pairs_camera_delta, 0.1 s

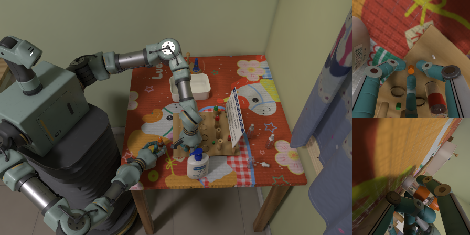R -76 137 1291, 47 -37 80, 17 -86 -49, 29, tips 0 28 102, 19 8 152, -18 5 151. L 64 148 1274, 3 63 77, -93 -27 26, 23, tips 0 20 147, 17 -10 147, -17 -10 146. Base. Camera 1102, -3 -64 -77

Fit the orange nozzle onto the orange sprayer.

R: position x=+0 y=+1 z=+2 rotation rx=-0.2 ry=-0.2 rz=+0.2 grip=-15 index index_x=-19 index_y=-8 index_z=-9 middle middle_x=+17 middle_y=-3 middle_z=-6 | L: position x=+0 y=+0 z=+0 rotation rx=+0.0 ry=+0.0 rz=+0.0 grip=+1 thumb thumb_x=+0 thumb_y=+0 thumb_z=+0 index index_x=+0 index_y=+0 index_z=+0 middle middle_x=+0 middle_y=+0 middle_z=+0 | base forward=+0 left=+0 turn_left=+0.0
